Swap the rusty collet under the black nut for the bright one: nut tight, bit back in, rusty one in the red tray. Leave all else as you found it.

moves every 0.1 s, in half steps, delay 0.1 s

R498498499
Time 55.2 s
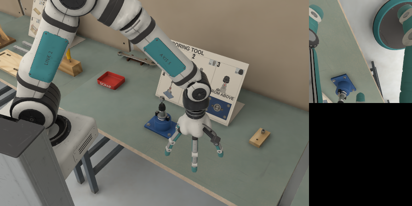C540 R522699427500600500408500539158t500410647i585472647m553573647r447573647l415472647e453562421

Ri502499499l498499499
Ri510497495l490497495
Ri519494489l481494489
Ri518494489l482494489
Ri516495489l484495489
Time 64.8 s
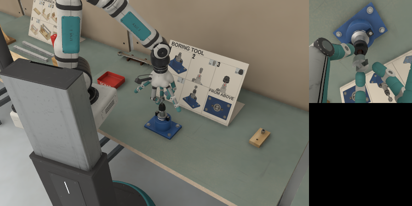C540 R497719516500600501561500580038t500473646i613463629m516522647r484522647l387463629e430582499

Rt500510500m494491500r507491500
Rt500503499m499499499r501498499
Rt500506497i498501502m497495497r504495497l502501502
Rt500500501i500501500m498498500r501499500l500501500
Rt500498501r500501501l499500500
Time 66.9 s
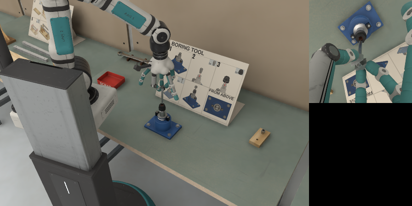C540 R499701515500600501561499580019t500482645i589471645m509513645r490516646l405469643e418581495

R591516472498502499500
R609532467
R614536464500502500500
R617536463
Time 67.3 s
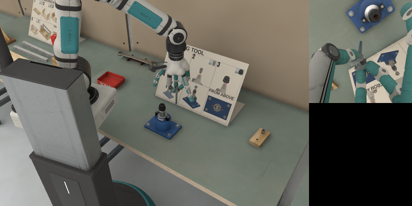C540 R519704510500600500561500579019t500482645i589471645m509513644r490516646l405469643e440584498

R617536463t500512493m495496497r507487492
R616536465
R614536464499502498500
R614534464
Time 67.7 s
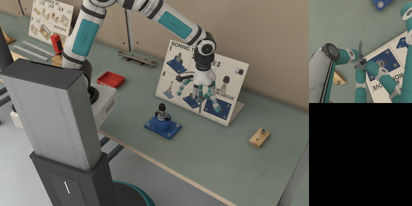C540 R541711503499600501562500579019t500482645i589471645m509513644r490515646l405469643e458591497

R614534464
R616534465501502498500
R614534464
R614534466
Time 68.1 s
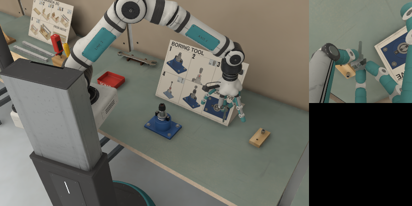C540 R566719495499600500563500578019t500482645i589471645m509513644r490515646l405469643e478606495

R607532466499502498500m495497497
R589528472
R568520480
R546510486
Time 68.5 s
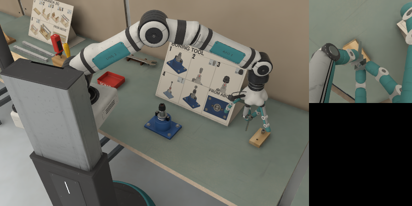C540 R590727488499600500564501577019t500482645i589471645m509513644r489515646l405469643e496631491

R527506491
R516502494
R509502496
hold
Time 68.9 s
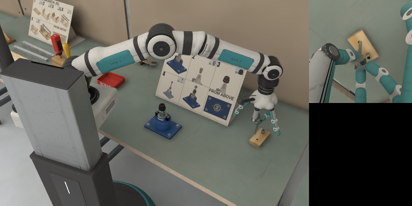C540 R596728486499600500564501577019t500482645i589471645m509513644r489515646l405469643e499636491

R498498499501500498500
Rm495497498r508486491
hold
hold
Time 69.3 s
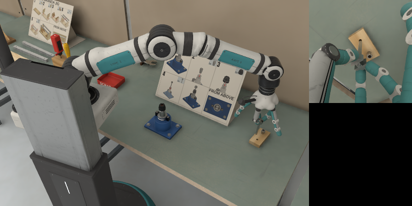C540 R597728486500600500564500577019t500482645i589471645m509513644r489515646l405469643e499637491

hold
hold
R496496499
hold
hold
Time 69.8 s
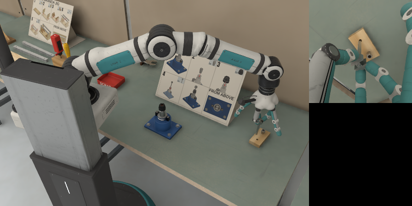C540 R597728486500600500564500577019t500482645i589471645m509514645r489515646l405469643e499637491

hold
R501504502
R507512504
R511522505
R511528505m495498498
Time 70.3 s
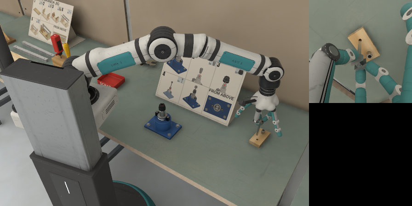C540 R598731486500600500564500577019t500482645i589471645m509514645r489515646l405469643e500640491

R507528504
R502520501
R498510499
R496506499
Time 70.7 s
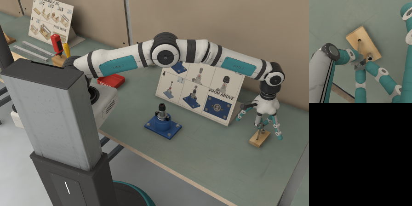C540 R600736487500600500564500577019t500482645i589471645m509514645r489515646l405469643e502645491

hold
hold
hold
R498498499
R499500498r509485490
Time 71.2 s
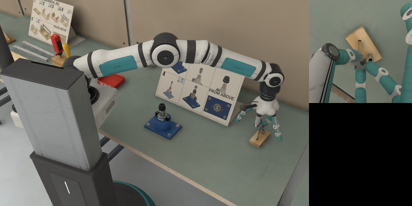C540 R600737487500600500564500577019t500482645i589471645m509514645r489515646l405469643e502645491

R499504498
R498506499
R498506501
R496508501
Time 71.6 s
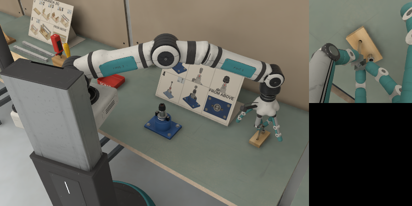C540 R600738487500600500564500577019t500482645i589471645m508514645r489515646l405469643e502646491

R496508499
hold
hold
hold
R496502501
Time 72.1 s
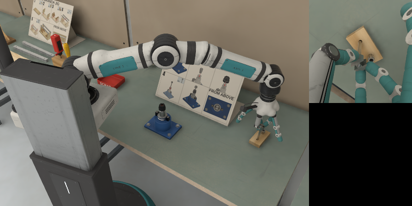C540 R600738487500600500564500577019t500483645i589471645m508514645r489515645l405469643e502646491

R496496501t499511494m497498498
R496494501
R498492501
R498490499
hold
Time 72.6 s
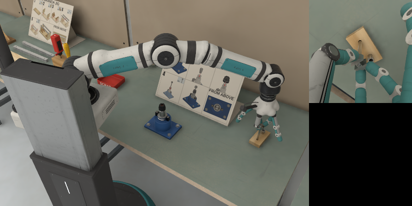C540 R600737487500600500564500577019t500482645i589471645m509514645r489515645l405469643e502645491

R496496499
hold
hold
R496500499
R496502499
